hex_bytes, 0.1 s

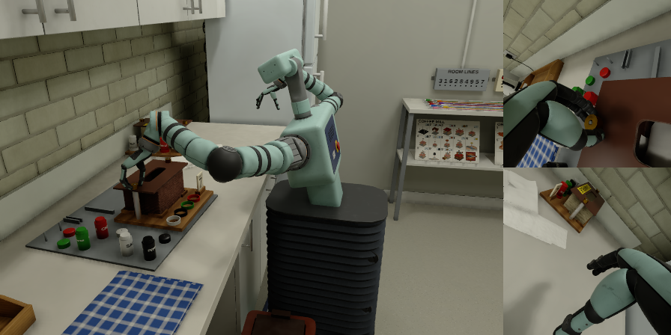R 74 447 1845, 0 100 0, -95 0 30, 81, tips 13 -10 103, 18 89 104, 3 90 105. L -360 499 1089, 1 100 1, 80 -1 60, 18, tips 13 -25 104, 20 -55 106, 6 -57 105. Base. Camera 640, 0 38 93, 100 1 0

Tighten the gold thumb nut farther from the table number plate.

8008008008008008000008008008008008008008008008008067FE7F98127FB696D458008008008008008007FA7F3801800800800
